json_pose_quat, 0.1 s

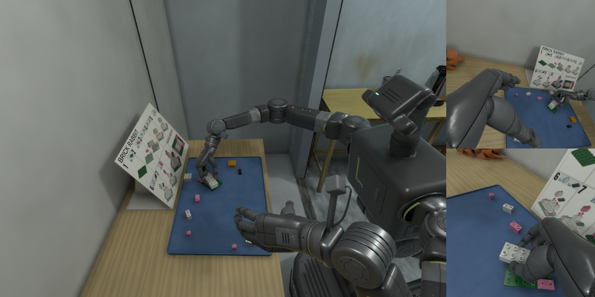R 632 -221 53, -23 43 -87, 89 45 -1, 15, tips 15 26 124, 15 67 125, 6 45 63, -10 43 56, -22 42 51. L 501 166 336, 0 -84 -54, -100 -3 4, 96, tips 15 12 123, 21 -106 124, 4 -106 125, -13 -107 122, -28 -104 102. Camera 597 504 789, -3 -78 -62, -99 8 -6
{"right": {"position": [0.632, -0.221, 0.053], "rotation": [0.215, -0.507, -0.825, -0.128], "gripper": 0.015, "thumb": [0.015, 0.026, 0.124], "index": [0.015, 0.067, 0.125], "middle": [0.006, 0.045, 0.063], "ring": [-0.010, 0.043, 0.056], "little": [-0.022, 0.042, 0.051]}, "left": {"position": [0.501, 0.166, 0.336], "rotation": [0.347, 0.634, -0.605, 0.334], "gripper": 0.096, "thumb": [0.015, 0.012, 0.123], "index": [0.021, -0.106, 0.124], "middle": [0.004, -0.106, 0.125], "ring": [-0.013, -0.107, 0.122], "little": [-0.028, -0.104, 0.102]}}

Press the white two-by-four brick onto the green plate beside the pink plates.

{"right": {"position": [0.640, -0.244, 0.052], "rotation": [0.226, -0.437, -0.864, -0.109], "gripper": 0.000, "thumb": [0.016, 0.048, 0.117], "index": [0.018, 0.047, 0.119], "ring": [-0.011, 0.042, 0.056]}, "left": {"rotation": [0.347, 0.634, -0.606, 0.334]}}
